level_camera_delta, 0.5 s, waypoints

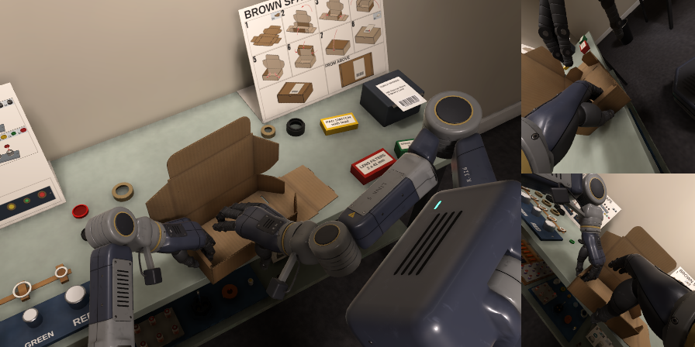R -53 838 540, -31 92 26, -74 -40 54, 96, tips 15 -12 123, 21 106 124, 4 106 125, -13 106 122, -28 104 102. L -153 931 556, 6 100 4, -87 7 -48, 3, tips 16 -47 123, 20 -66 125, 4 -64 125, -12 -62 121, -28 -62 109. Base. Camera 1758, -2 76 65, 100 2 0

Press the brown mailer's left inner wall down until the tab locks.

R511502544516448510499t500500500i500500500m500500500r500500500l500500500 L500501500500500500497t503469482i500518493m501511496r501504499l500500500 B500500500
